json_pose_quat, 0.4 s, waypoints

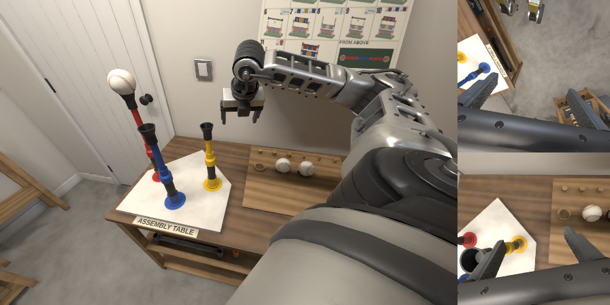R 417 -401 339, 36 -30 -88, -63 -78 1, 93. L 292 177 570, 0 0 -100, 0 100 0, 110. Base. Head -43 40. Camera 102 -58 585, 56 -52 -64, -68 -73 0
{"right": {"position": [0.417, -0.401, 0.339], "rotation": [0.083, 0.915, -0.324, 0.225], "gripper": 0.093}, "left": {"position": [0.292, 0.177, 0.570], "rotation": [0.000, 0.001, -1.000, 0.001], "gripper": 0.110}, "base": [0.000, 0.000, 0.000], "head": [-0.751, 0.699]}

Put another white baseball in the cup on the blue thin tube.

{"right": {"position": [0.353, -0.480, 0.234], "rotation": [0.096, 0.865, -0.460, 0.177]}, "head": [-0.749, 0.699]}
